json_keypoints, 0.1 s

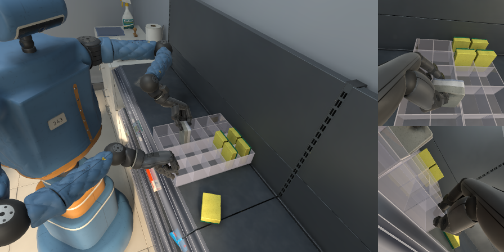R 575 -4 53, 59 5 -81, 62 62 49, 0, tips 16 37 123, 24 52 125, 6 45 64, -14 43 56. L 529 190 110, 47 -43 -77, -49 -85 17, 3, tips 16 -34 122, 25 -61 124, 6 -45 64, -14 -43 56. Camera 744 -471 697, -21 74 -64, 93 35 9
{"right": {"points": [504.9, -10.4, 150.3, 569.1, -10.0, 48.4, 581.4, 2.3, 58.2], "thumb": [16.4, 36.6, 123.1], "index": [23.9, 52.0, 125.3], "middle": [5.6, 44.9, 63.6], "ring": [-13.6, 43.1, 56.1]}, "left": {"points": [472.6, 241.2, 202.4, 523.3, 180.5, 111.5, 534.5, 199.8, 107.6], "thumb": [16.2, -33.7, 122.3], "index": [24.8, -60.8, 123.6], "middle": [5.6, -45.0, 63.6], "ring": [-13.6, -42.7, 56.1]}}

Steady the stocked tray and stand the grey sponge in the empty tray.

{"right": {"points": [503.7, -11.4, 149.6, 568.1, -10.4, 47.9, 580.4, 1.9, 57.8], "thumb": [18.3, 47.4, 119.5], "index": [23.0, 40.1, 121.1], "middle": [5.6, 45.0, 63.6], "ring": [-13.4, 43.2, 56.1]}, "left": {"points": [473.0, 240.7, 186.9, 524.4, 181.1, 95.8, 534.3, 198.1, 92.4], "thumb": [17.6, -40.3, 120.5], "index": [23.8, -54.6, 121.7], "middle": [5.6, -45.1, 63.6], "ring": [-13.4, -42.3, 56.3]}}
